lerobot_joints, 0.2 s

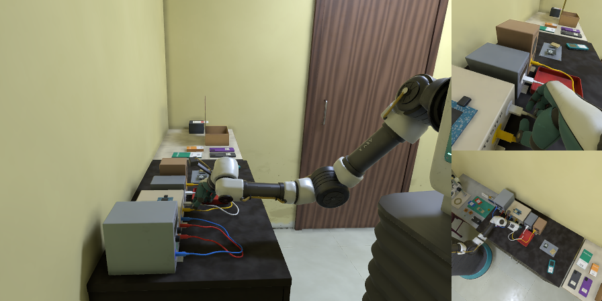R joints 21 24 71 -15 -69 106, 534 -529 36, 49 -2 -87, -12 -99 -5, 8, tips 18 29 107, 18 61 108, 7 43 74, -10 40 66, -21 39 59. Torso joints 457. Base. Camera 595 436 538, -17 -94 -30, -98 17 1
{"j1.pos": 21.3, "j2.pos": 24.1, "j3.pos": 70.7, "j4.pos": -14.7, "j5.pos": -69.4, "j6.pos": 105.5, "grip.pos": 8, "thumb_x.pos": 17.8, "thumb_y.pos": 29.3, "thumb_z.pos": 107.0, "index_x.pos": 17.9, "index_y.pos": 60.7, "index_z.pos": 108.1, "middle_x.pos": 6.6, "middle_y.pos": 43.2, "middle_z.pos": 74.2, "ring_x.pos": -9.9, "ring_y.pos": 40.0, "ring_z.pos": 65.9, "little_x.pos": -21.2, "little_y.pos": 38.6, "little_z.pos": 59.5, "t1.pos": 456.5, "forward.pos": 0.0, "left.pos": 0.0, "turn_left.pos": 0.0}

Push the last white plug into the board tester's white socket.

{"j1.pos": 21.5, "j2.pos": 24.0, "j3.pos": 70.2, "j4.pos": -14.9, "j5.pos": -69.1, "j6.pos": 105.5, "grip.pos": 3, "thumb_x.pos": 17.4, "thumb_y.pos": 32.5, "thumb_z.pos": 106.5, "index_x.pos": 18.9, "index_y.pos": 55.8, "index_z.pos": 108.1, "middle_x.pos": 6.5, "middle_y.pos": 43.3, "middle_z.pos": 73.6, "ring_x.pos": -10.0, "ring_y.pos": 40.4, "ring_z.pos": 65.5, "little_x.pos": -21.0, "little_y.pos": 38.6, "little_z.pos": 59.1, "t1.pos": 456.5, "forward.pos": 0.0, "left.pos": 0.0, "turn_left.pos": 0.0}
